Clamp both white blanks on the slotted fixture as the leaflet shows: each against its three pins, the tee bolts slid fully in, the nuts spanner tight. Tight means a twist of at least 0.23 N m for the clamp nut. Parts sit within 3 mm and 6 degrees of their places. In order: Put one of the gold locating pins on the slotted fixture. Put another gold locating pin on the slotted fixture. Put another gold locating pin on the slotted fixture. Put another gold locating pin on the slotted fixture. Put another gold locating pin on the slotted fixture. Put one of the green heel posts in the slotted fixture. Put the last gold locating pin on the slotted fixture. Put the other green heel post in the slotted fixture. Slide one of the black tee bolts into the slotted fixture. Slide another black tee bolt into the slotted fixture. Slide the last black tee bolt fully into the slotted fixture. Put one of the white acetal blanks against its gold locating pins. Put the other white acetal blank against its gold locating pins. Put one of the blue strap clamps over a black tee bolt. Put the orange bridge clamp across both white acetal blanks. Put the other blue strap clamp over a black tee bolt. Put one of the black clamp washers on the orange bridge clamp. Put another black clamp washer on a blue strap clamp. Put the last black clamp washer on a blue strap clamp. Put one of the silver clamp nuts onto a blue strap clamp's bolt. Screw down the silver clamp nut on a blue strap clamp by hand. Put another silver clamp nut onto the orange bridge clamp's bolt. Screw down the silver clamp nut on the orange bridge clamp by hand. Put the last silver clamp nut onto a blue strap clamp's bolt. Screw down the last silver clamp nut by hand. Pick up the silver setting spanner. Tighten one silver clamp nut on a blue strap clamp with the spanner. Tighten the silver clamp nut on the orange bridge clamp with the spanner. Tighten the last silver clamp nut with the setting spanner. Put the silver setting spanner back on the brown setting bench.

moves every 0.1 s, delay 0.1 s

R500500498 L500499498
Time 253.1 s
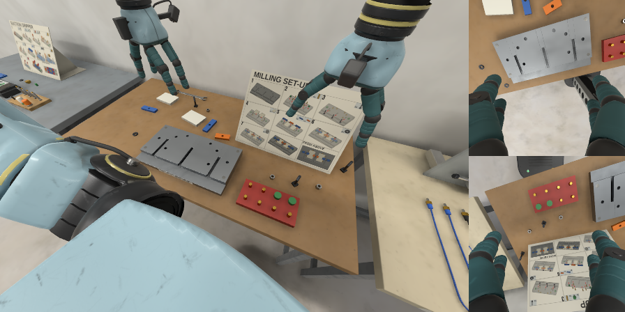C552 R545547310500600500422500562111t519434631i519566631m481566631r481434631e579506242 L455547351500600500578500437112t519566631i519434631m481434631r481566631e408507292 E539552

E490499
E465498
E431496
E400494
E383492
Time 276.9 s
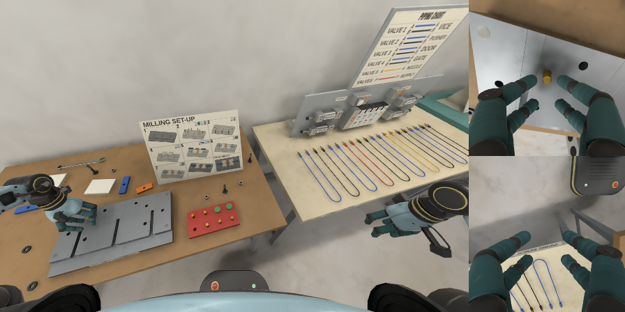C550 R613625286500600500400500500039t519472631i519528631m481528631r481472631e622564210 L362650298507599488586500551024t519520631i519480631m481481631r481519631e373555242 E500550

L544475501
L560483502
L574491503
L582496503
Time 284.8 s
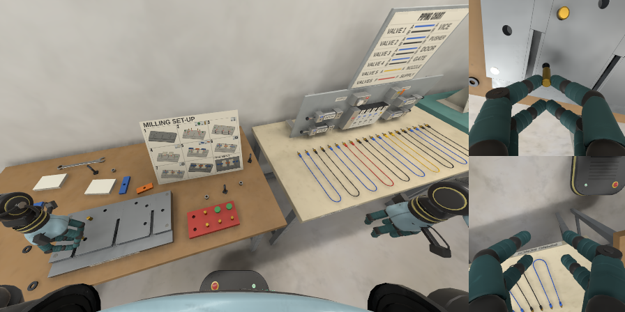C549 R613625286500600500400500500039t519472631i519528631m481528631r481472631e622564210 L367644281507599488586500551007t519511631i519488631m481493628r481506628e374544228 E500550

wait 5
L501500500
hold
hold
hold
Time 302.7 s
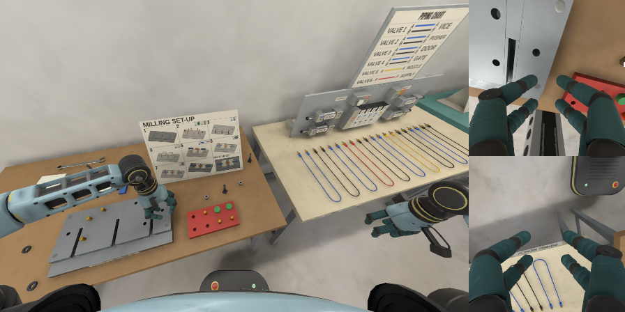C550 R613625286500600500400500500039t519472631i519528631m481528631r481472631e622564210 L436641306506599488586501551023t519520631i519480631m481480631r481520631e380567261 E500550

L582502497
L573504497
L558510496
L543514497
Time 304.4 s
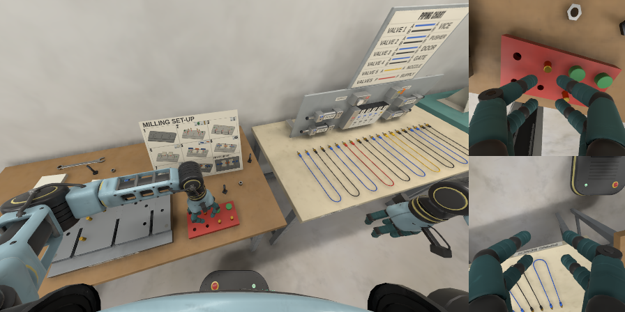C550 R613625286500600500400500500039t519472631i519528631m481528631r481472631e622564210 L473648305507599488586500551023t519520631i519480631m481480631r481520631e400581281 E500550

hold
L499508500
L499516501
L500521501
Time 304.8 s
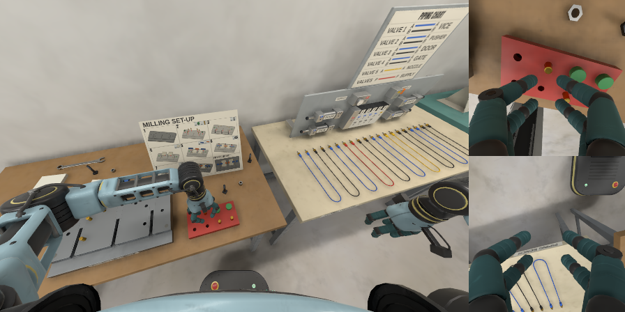C550 R613625286500600500400500500039t519472631i519528631m481528631r481472631e622564210 L473649305507599488586500551023t519520631i519480631m481480631r481520631e400581281 E500550

L500522501
L499516500
hold
hold
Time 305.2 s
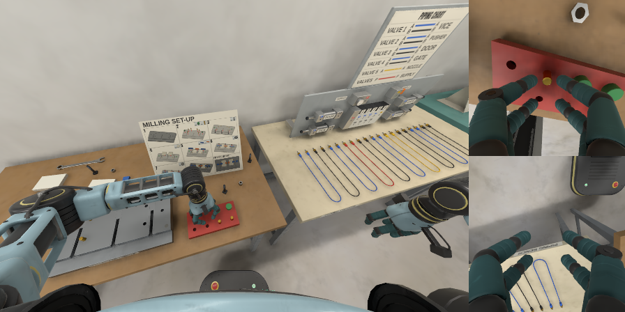C550 R613625286500600500400500500039t519472631i519528631m481528631r481472631e622564210 L473655305507599488586501551023t519520631i519480631m481480631r481520631e401584281 E500550

hold
hold
Lt500496500i500504500m500505500r500495500
hold
Lt500496500i500504500r500495500
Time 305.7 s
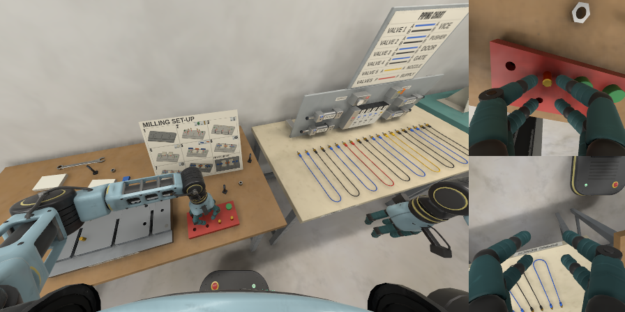C550 R613625286500600500400500500039t519472631i519528631m481528631r481472631e622564210 L473655305507599488586500551020t519518631i519482631m481482631r481518631e401584281 E500550

Lt500496500i500504500m500505500r500495500
Lt500496500i500504500m500505500r500495500
Lt500496500i500504500
Lt500498500i500503499m500503499r500497499
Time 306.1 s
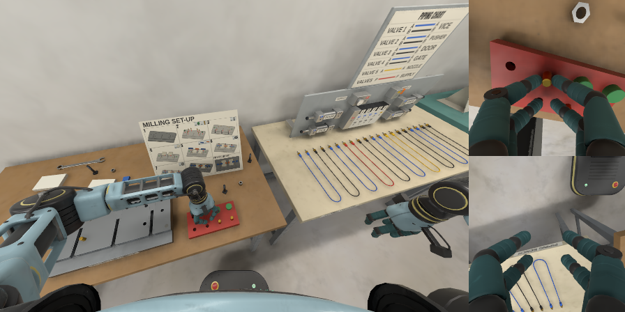C550 R613625286500600500400500500039t519472631i519528631m481528631r481472631e622564210 L473655305507599488586500551010t519513631i519486631m481488631r481512631e401584281 E500550

Lt500496498i500508497m500507497r500493497
Lt500493497i500512495m500511495r500489495
Li500512495
L499499499t500492497i500512495m500508497r500492497
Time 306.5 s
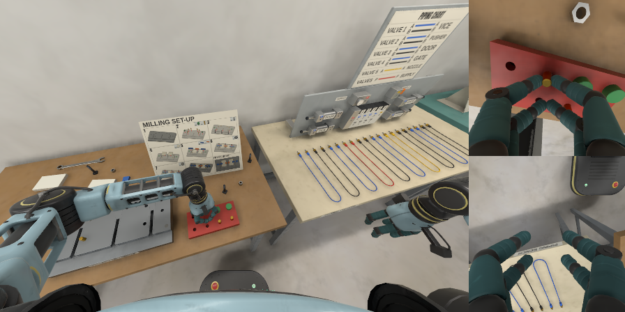C550 R613625286500600500400500500039t519472631i519528631m481528631r481472631e622564210 L473655305507599488586500551007t519512630i519488630m481493629r481506629e401584281 E500550

L499495499m500507497
L499489499
L500482499
L498477499
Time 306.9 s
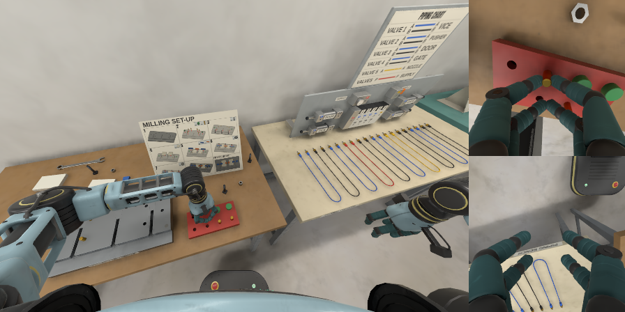C550 R613625286500600500400500500039t519472631i519528631m481528631r481472631e622564210 L473654305507599488586500551007t519511630i519488630m481494629r481506629e401584281 E500550

L489473501
L477471502
L460476504
L446483506
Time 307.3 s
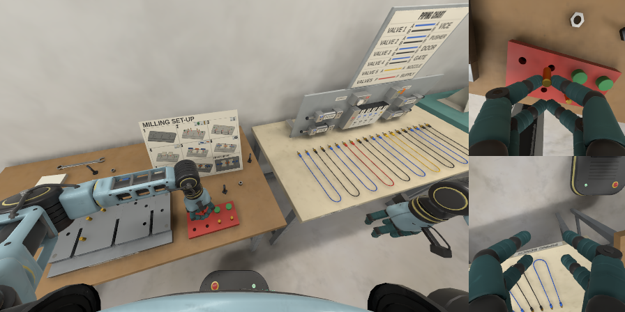C550 R613625286500600500400500500039t519472631i519528631m481528631r481472631e621564209 L469646306507599488586500551007t519511630i519488630m481494629r481506629e398580280 E500550

L436491507
L430495508
L428498508
L427499508
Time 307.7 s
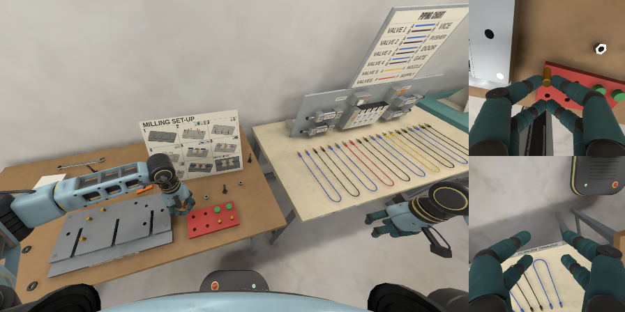C550 R613625286500600500400500500039t519472631i519528631m481528631r481472631e622564210 L451643308507599488586500551007t519511630i519488630m481494629r481506629e388573272 E500550

L428500508
L428500508
L428499508
L429499508
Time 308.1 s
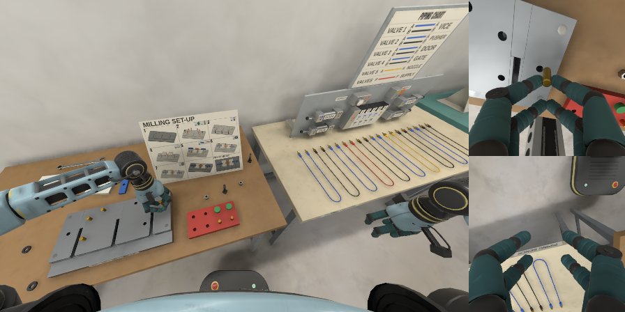C550 R613625286500600500400500500039t519472631i519528631m481528631r481472631e622564210 L428643311507599488586500551007t519511630i519488630m481494629r481506629e380567261 E500550

L434500507
L440500507
L449501506
L458502504
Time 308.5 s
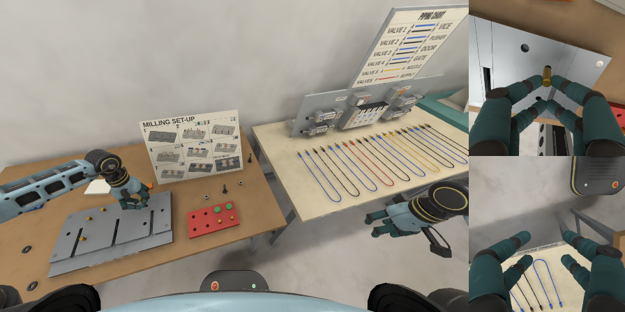C550 R613625286500600500400500500039t519472631i519528631m481528631r481472631e622564210 L408643314507599488586500551007t519511630i519488630m481494629r481506629e377562255 E500550

L472507502
L485511501
L494510500
hold
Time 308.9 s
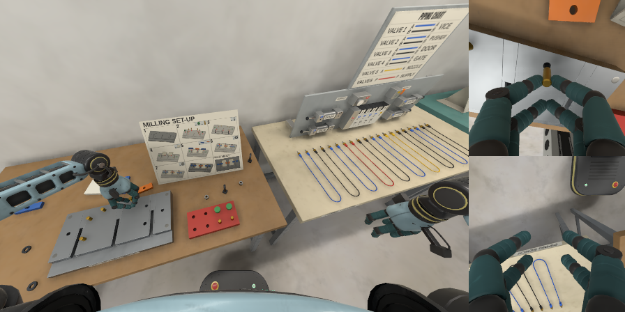C550 R613625286500600500400500500039t519472631i519528631m481528631r481472631e622564210 L400645315507599488586500551007t519511630i519488630m481494629r481506629e376562253 E500550

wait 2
L500500499
hold
L500500499
L500502499
L501503499
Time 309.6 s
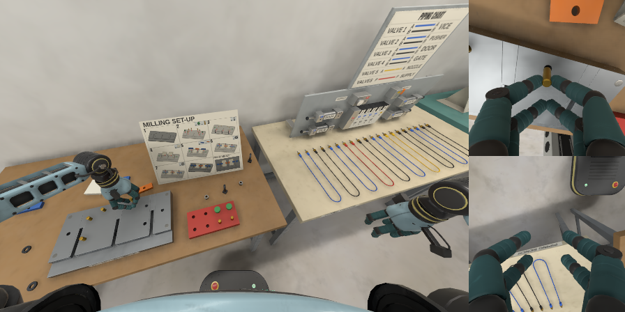C550 R613625286500600500400500500039t519472631i519528631m481528631r481472631e622564210 L399646315507599488586500551007t519511630i519488630m481494629r481506629e376562254 E500550

L501503499
hold
hold
hold
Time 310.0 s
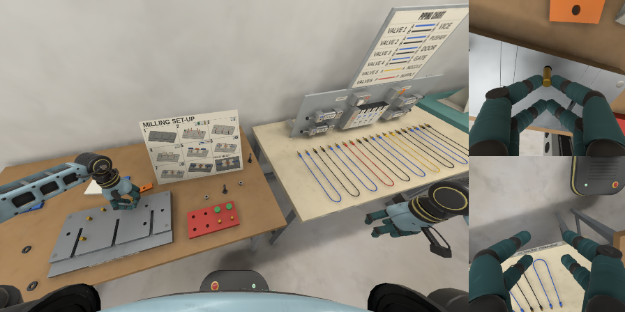C550 R613625286500600500400500500039t519472631i519528631m481528631r481472631e622564210 L399647315507599488586500551007t519511630i519488630m481494629r481506629e376563254 E500550

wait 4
L501500500
hold
hold
L500499499
hold
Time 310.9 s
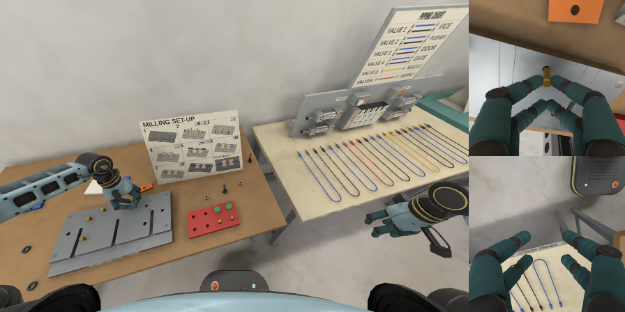C550 R613625286500600500400500500039t519472631i519528631m481528631r481472631e622564210 L400647315507599488586500551007t519511630i519488630m481494629r481506629e376563254 E500550

hold
L500500499
L500501499
L500503499
L500505498
L500508498
L500511499
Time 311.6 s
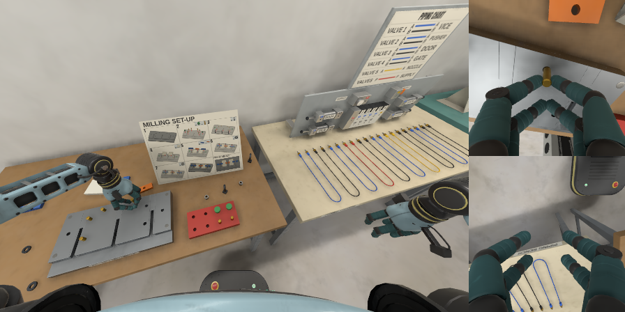C550 R613625286500600500400500500039t519472631i519528631m481528631r481472631e622564210 L400648315507599488586500551007t519511630i519488630m481494629r481506629e377563254 E500550

L500510499
L499508499
L500505499
hold
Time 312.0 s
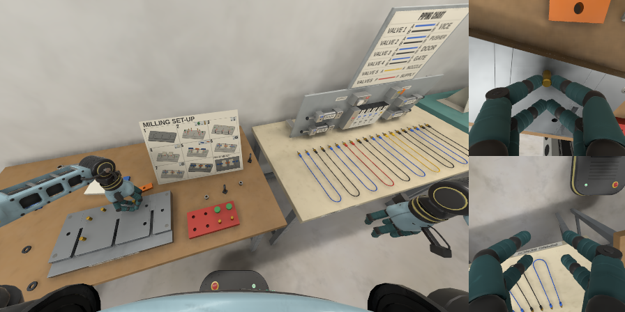C550 R613625286500600500400500500039t519472631i519528631m481528631r481472631e622564210 L400651315507599488586500551007t519511630i519488630m481494629r481506629e377564255 E500550

hold
hold
hold
Lt500496499i500506498m500504499r500496499
Lt500501500i500501500m500501500r500501500
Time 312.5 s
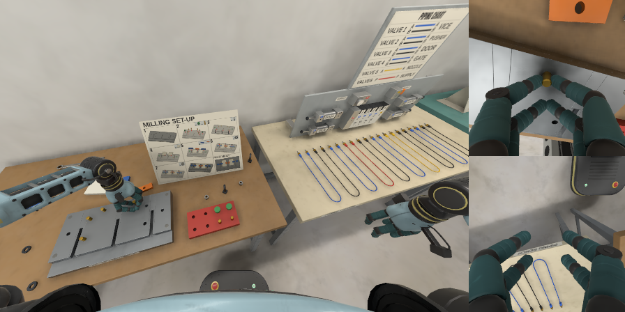C550 R613625286500600500400500500039t519472631i519528631m481528631r481472631e622564210 L400652315507599488586500551007t519511630i519488630m481494629r481506629e377564255 E500550

Lt500502500i500498500m500498500r500502500
Lt500504500i500496500m500496500r500504500
Lt500507500i500492500m500491501r500509501
Lm500490501r500510501
